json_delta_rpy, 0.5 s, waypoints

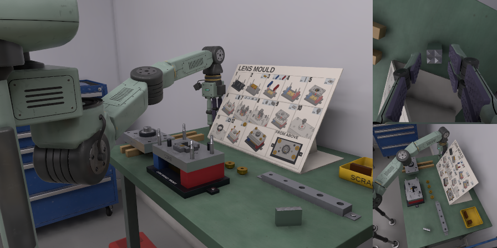R 847 308 906, 0 0 -100, 95 32 0, 40. Base. Camera 76 -605 1188, 56 79 -24, 81 -58 -4

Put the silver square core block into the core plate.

{"arm": {"position": {"x": -0.1, "y": 0.0, "z": -10.7}, "grip": 0.00}, "base": {"forward": 0.0, "left": 0.2, "turn_left": 0.0}}
